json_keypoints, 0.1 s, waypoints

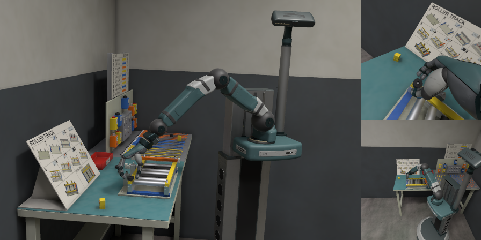R 187 -681 87, 28 -6 -96, -22 -97 0, 37, tips 15 21 124, 24 72 125, 6 72 126. Base. Camera 1681 -941 628, -94 30 -19, 29 96 4
{"arm": {"points": [152.7, -673.3, 201.7, 193.0, -653.2, 86.9, 180.3, -708.5, 86.8], "thumb": [14.9, 20.6, 124.3], "index": [23.6, 72.4, 125.4], "middle": [6.4, 72.5, 125.5]}, "base": [0.0, 0.0, 0.000]}

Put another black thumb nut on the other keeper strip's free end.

{"arm": {"points": [153.2, -673.7, 219.9, 192.8, -652.7, 104.9, 180.4, -708.9, 104.8], "thumb": [15.2, 21.1, 124.2], "index": [23.6, 72.8, 125.4], "middle": [6.3, 72.1, 125.5]}, "base": [-0.1, 0.0, 0.000]}
